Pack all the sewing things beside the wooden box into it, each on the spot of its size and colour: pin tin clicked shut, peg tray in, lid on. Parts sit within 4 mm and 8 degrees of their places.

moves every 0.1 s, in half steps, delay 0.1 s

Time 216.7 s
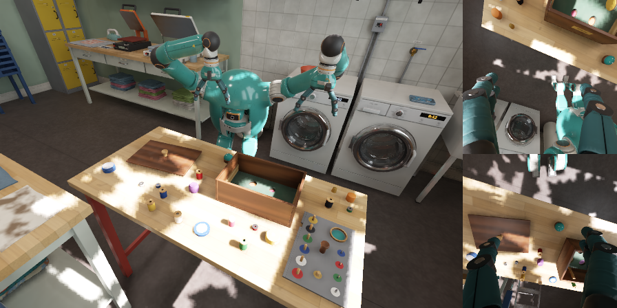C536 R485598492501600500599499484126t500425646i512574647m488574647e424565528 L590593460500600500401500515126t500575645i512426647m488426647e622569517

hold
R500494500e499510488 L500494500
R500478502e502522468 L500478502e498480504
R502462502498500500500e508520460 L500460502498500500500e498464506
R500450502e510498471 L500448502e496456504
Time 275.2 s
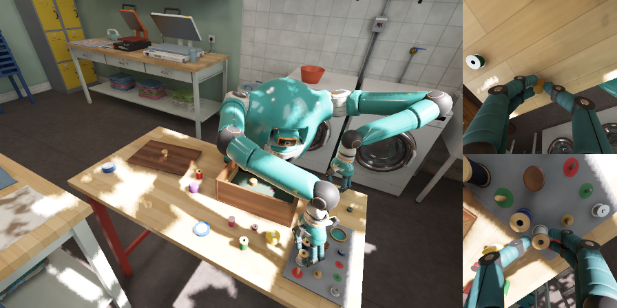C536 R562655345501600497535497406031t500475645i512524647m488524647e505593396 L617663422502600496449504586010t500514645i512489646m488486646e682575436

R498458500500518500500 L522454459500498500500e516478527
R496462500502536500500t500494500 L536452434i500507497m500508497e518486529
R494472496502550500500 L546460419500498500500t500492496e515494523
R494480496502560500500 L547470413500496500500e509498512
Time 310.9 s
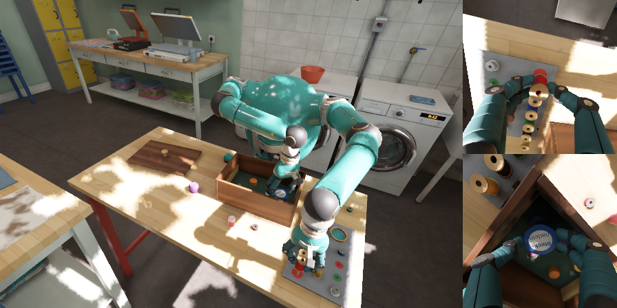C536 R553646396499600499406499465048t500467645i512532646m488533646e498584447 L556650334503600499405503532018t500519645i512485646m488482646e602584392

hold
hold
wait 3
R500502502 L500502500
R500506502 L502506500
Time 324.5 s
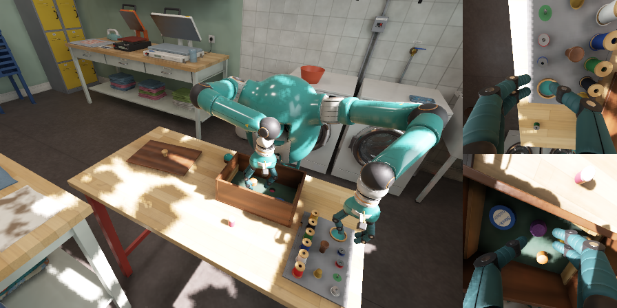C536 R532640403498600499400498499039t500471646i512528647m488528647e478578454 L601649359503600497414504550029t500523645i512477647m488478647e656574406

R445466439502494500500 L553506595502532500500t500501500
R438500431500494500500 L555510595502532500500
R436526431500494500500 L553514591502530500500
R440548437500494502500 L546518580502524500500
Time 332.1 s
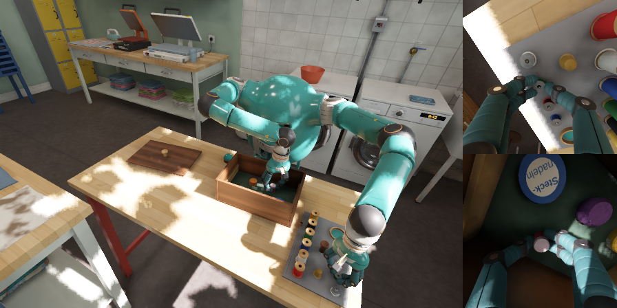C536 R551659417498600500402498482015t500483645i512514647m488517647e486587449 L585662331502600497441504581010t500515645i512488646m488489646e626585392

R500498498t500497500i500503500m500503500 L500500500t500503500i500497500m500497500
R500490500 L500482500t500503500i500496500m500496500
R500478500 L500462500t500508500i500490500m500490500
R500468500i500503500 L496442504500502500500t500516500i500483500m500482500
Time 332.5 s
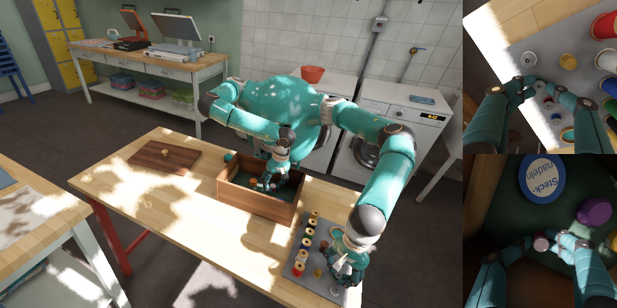C536 R551658417498600500402498482020t500480646i512517647m488519647e486586449 L585661332502600497441504581016t500519645i512485647m488486646e626584392

R498460500 L493428512t500520500i500478500m500478500
R492446502e493464510 L482420531500506500500t500514500m500483500
R480436507e481456517 L473420550500510500500m500490500
R457434518 L462432566500514500500t500503500e517454519
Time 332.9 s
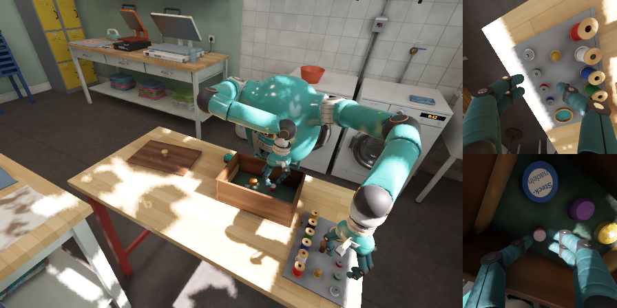C536 R550649418498600500402498482022t500480646i512519647m488520647e485581450 L583646335502600497443504582055t500537645i512465647m488466646e629577394

R433440528 L454450579502518500500e513460517
R416452531t500499500 L449464587502520500500
R410468533 L449478589502520500500
R406480537 L449488591502520500500
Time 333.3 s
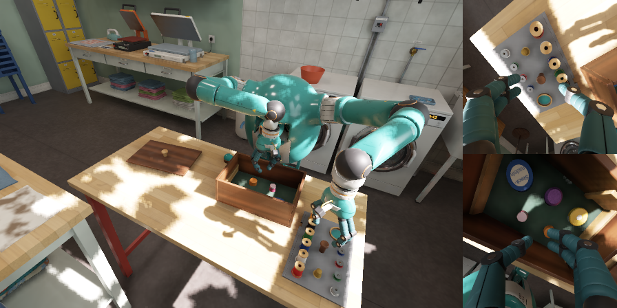C536 R537636423498600499402498482022t500480646i512519647m488520647e472573459 L574634351501600496454504589061t500540645i512461647m488462646e632568398

R404486537 L447492593502520500500
R402494537502500498500 L445496593502520500500e482480505
R402496537 L445496593502520500500
R404498537 L447496593502518500500
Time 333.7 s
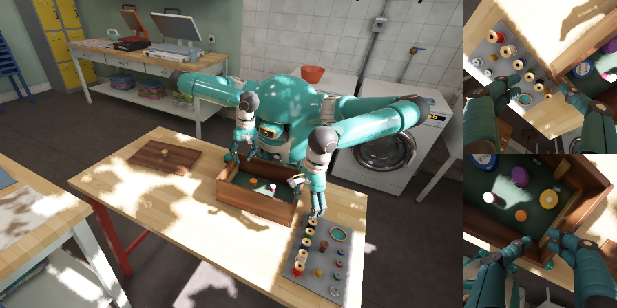C536 R516633431499600500402499482023t500479646i512520647m488520647e454573473 L562632372501600497468504595062t500540645i512461647m488461646e631564399

R404498537 L447498593502520500500
R402498537e449502589 L447498593502520500500e458482502
R404498535e457502591 L447496591502520500500e452478505
R404498537500500498500e463506588 L447496593502520500500e446480507
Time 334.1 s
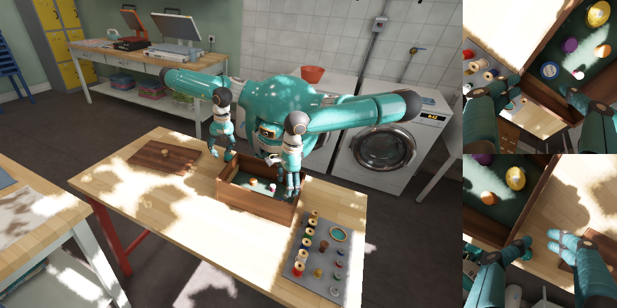C536 R494632439499600500402499482023t500479646i512520647m488520647e441575491 L550631392501600497483503598062t500540645i512461647m488461646e623561399

R404500537e469508590 L447496591502520502500e442482507
R404504537502500500500e477510583 L447498591502520500500
R404506535e484508577 L447496593500520500500
R406516535e488508577 L447498591500520500500
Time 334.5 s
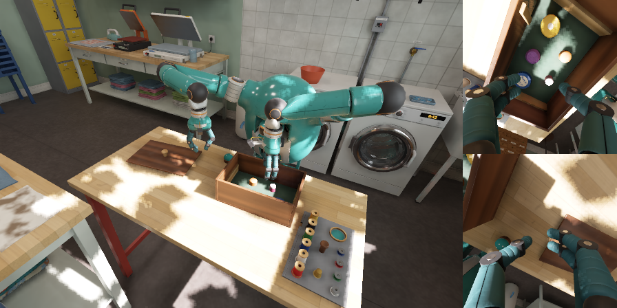C536 R473632447500600500402500482023t500479646i512520647m488520647e434576511 L538630413501600497498503600062t500540645i512461647m488461646e610556401

R410522533500500500500 L447496593502520502500
R427532528 L447496593502520502500
R449536519500500500500 L447496591502520500500e422488532
R472534510 L447502591502520500500e420490538
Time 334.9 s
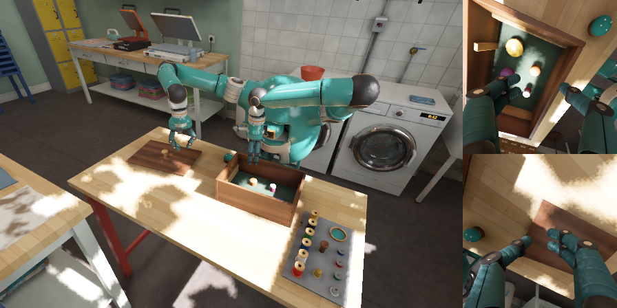C536 R454637454501600500402501482023t500479646i512520647m488520647e432578526 L527630433500600497513503599062t500540645i512461647m488461646e593554406

R488528505 L447506591500520500500e420496542
R496522502 L449514591500520500500e420504544
R500516500 L449524589502518502500e422510546
L452542581502518502500
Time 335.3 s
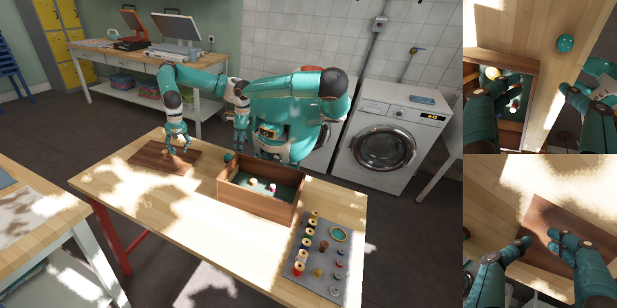C536 R450644456501600500402501482023t500479646i512520647m488520647e432580528 L515631453501600497529502596062t500540645i512461647m488461646e575553416

L460556570500516502500
R500500500 L473562550500510502500
L484560529500506500500
L493550512
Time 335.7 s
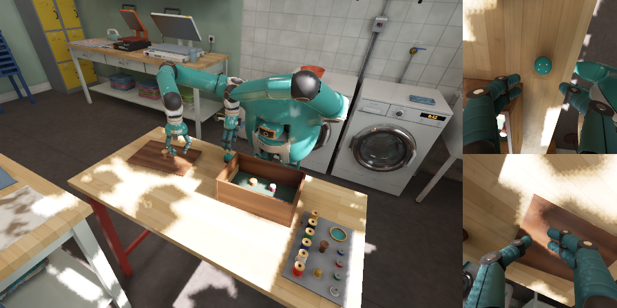C536 R450645456501600500402501482023t500479646i512520647m488520647e432580528 L506642469500600498539502592062t500540645i512461647m488461646e560558424

L498536504
L500524502
L500516500
L500508500
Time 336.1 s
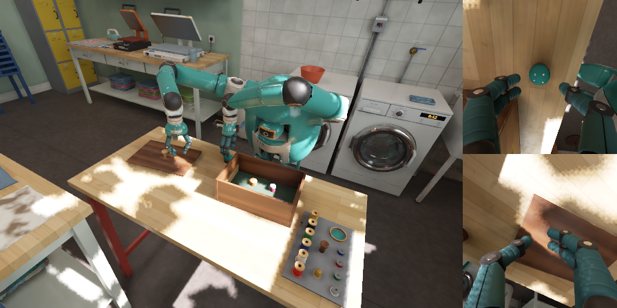C536 R450645456501600500402501482023t500479646i512520647m488520647e432580528 L505651470500600498540502592062t500540645i512461647m488461646e556563426

hold
hold
hold
hold
L498520500500500502500t500495500i500505500m500505500
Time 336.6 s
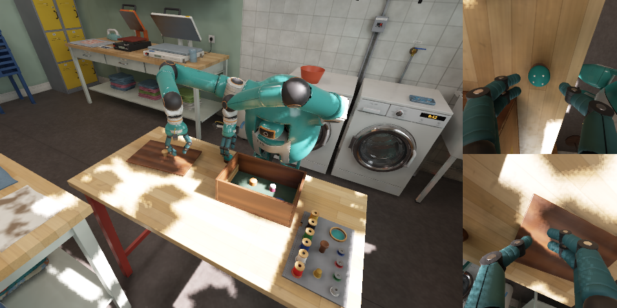C536 R450645456501600500402501482023t500479646i512520647m488520647e432580528 L505652470500600498540502592062t500540645i512461647m488461646e555564426

L496538500e488514505
L498542500t500495500i500505500m500505500e488516505
L498534498t500495500i500505500m500505500
L500526500t500495500i500505500m500505500
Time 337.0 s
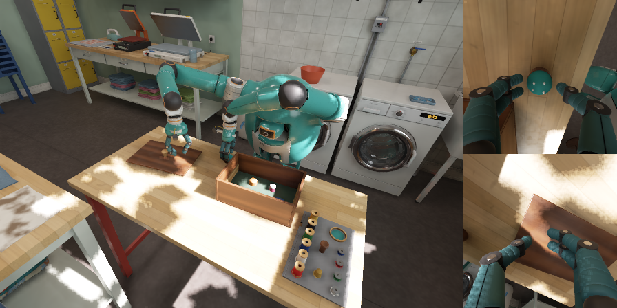C536 R450645456501600500402501482023t500479646i512520647m488520647e432580528 L505659470499600498540502592052t500535645i512466647m488466646e554566426

L500516500t500495500i500505500m500505500
L500510500t500495500i500505500m500505500
Lt500495500i500505500m500505500
Lt500500501i500505500m500505500
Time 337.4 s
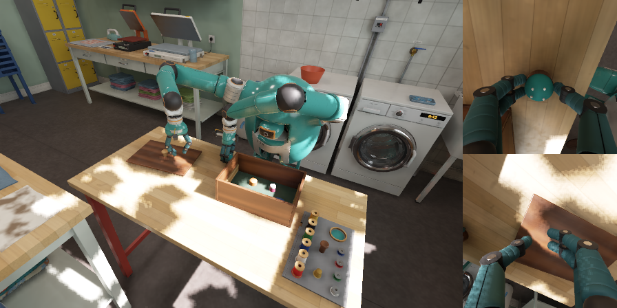C536 R450645456501600500402501482023t500479646i512520647m488520647e432580528 L505662470499600498540503592041t500529645i512471647m488472646e552569426

Lt500498499i500502499m500501499
Lt500493498i500505499m500504499
L500496500t500488496i500507498m500506498
L500478500t500488497i500508498m500507499
L502452498i500509498m500508498
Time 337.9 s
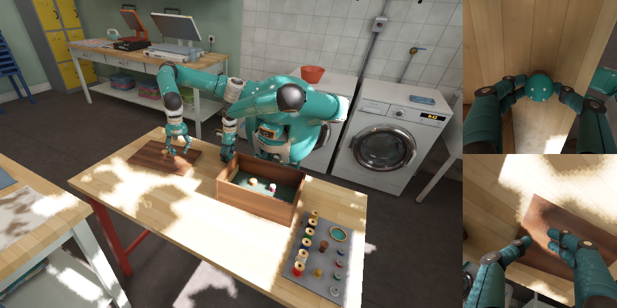C536 R450645456501600500402501482023t500479646i512520647m488520647e432580528 L505662470499600498540502592038t500528645i512472647m488473646e552569426

L507426490
L515406483e543448486
L528402470e557444479
L540412458e568452468
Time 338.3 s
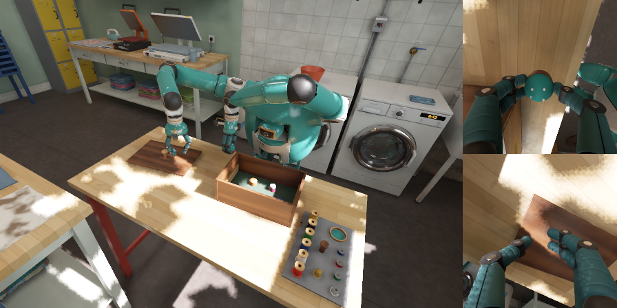C536 R450645456501600500402501482023t500479646i512520647m488520647e432580528 L507644468498600498540503592038t500528645i512472647m488473646e559560424

L553426441e578466458
L562444432e586476453
L568464426e591486451
L570478422e596494453
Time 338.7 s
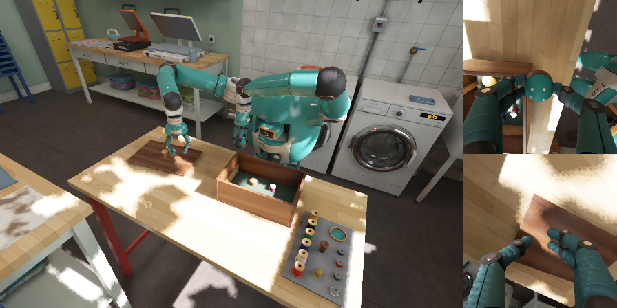C536 R450645456501600500402501482023t500479646i512520647m488520647e432580528 L519630455498600498540503592038t500528645i512472647m488473646e576552415

L574492418e598504455
L574500418e600514458
L574502420e600518466
L574504420e601520474
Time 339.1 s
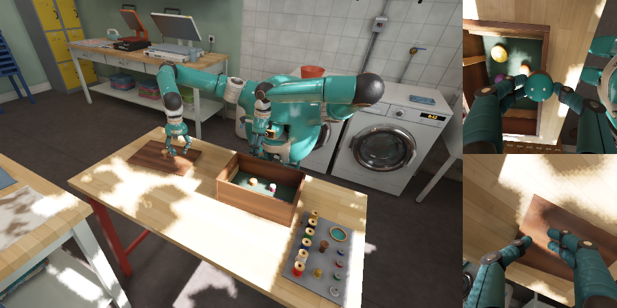C536 R450645456501600500402501482023t500479646i512520647m488520647e432580528 L535628437498600498540502592038t500528645i512472647m488473646e598553405

L574504418e603518482
L574504418
L574504420
L574504420
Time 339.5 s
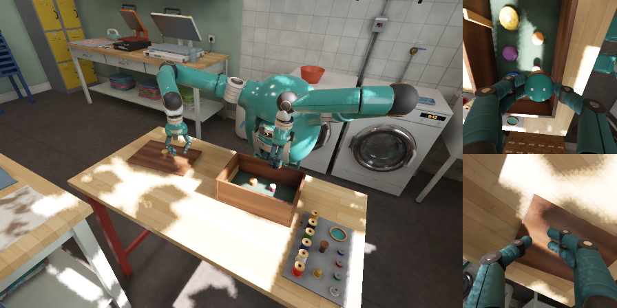C536 R450645456501600500402501482023t500479646i512520647m488520647e432580528 L552629419499600498540502592038t500528645i512472647m488473646e621558401

L574504418e591524511
L574504418
L574502420
L574504420
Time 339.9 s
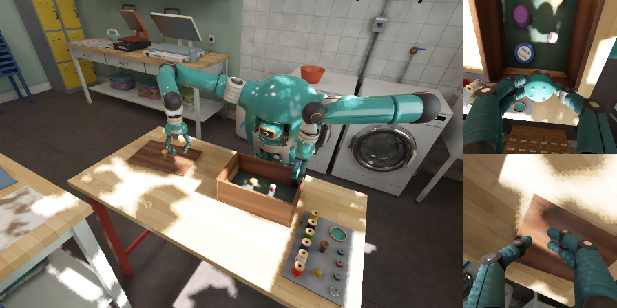C536 R450645456501600500402501482023t500479646i512520647m488520647e432580528 L568630401499600498540502592038t500528645i512472647m488473646e641564403

L574508418
L574514418
L572524422e543518520
L568534424498502500500e535514518
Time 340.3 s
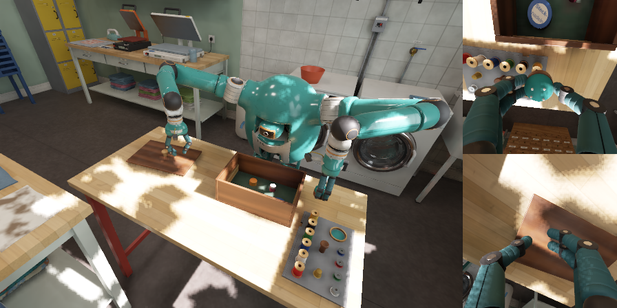C536 R450645456501600500402501482023t500479646i512520647m488520647e432580528 L585632383499600498540502592038t500528645i512472647m488473646e655570407

L560550433
L553566443
L538572460
L521568477
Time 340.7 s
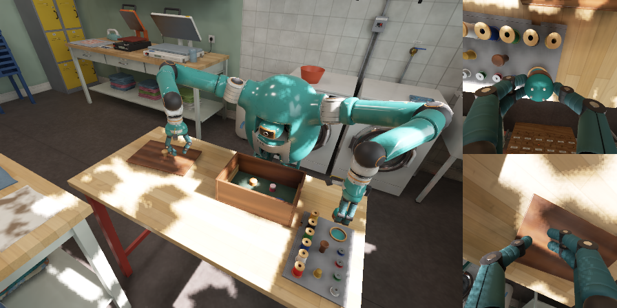C536 R450645456501600500402501482023t500479646i512520647m488520647e432580528 L597644369499600498541502591038t500528645i512472647m488473646e661574409

L509554489
L502538496
L500526500
L500518500
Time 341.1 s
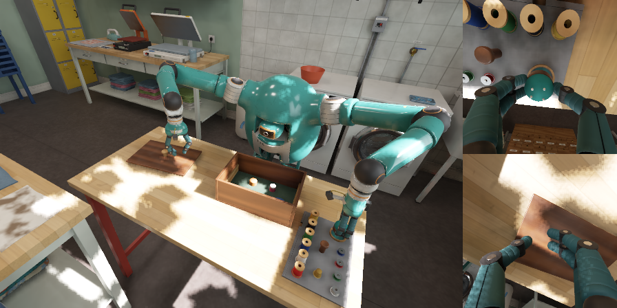C536 R450645456501600500402501482023t500479646i512520647m488520647e432580528 L599655367499600498541503591038t500528645i512472647m488473646e660578408

hold
hold
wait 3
L502502502
L504506502
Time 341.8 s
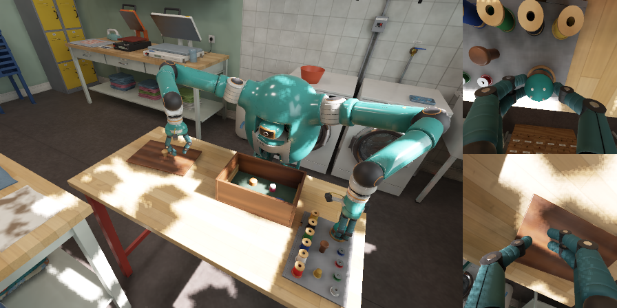C536 R450645456501600500402501482023t500479646i512520647m488520647e432580528 L599657367499600497541503591038t500528645i512472647m488473646e660578407

L504510502
L502510500
L500510500
L500510500
